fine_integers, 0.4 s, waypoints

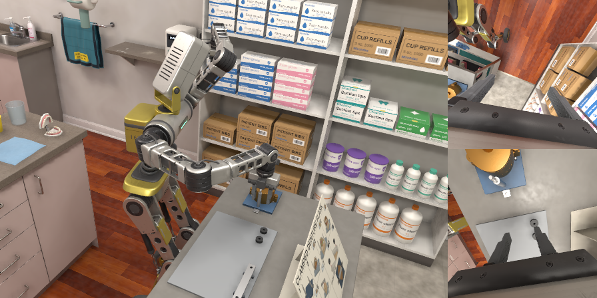R 490 -181 148, 1 0 -100, 99 -17 1, 48. L 131 465 402, 0 0 -100, 0 100 0, 110. Base. Camera 540 -1333 1052, -16 84 -52, 97 22 7
48969,-18064,14773,23985,20266,109,4823,13101,46508,40155,-4,-31411,11,11000,0,0,0

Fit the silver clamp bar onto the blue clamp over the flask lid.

48921,-32407,14530,24031,20217,-5,4823,13097,46515,40158,-3,-31412,1,11000,0,0,-3
